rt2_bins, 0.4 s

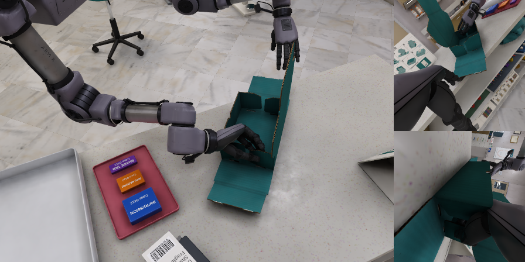R 612 -161 802, 88 -14 -45, 15 99 -1, 0, tips 12 40 123, 21 52 125, 5 52 125, -11 52 121, -29 49 110. L 602 292 817, 0 0 -100, -40 92 0, 96, tips 15 13 123, 26 -106 124, 5 -106 125, -16 -106 122, -40 -102 103. Base. Camera 650 -668 1487, -25 61 -75, 95 31 -6

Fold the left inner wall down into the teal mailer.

0 130 127 126 128 139 128 255 128 128 128 128 128 128 128 128 128 128 128 128 128 128 128 128 128 128 128 128 128 0 128 128 128 128 128 128 128 128 128 128 128 128 128 128 128 128 128 128
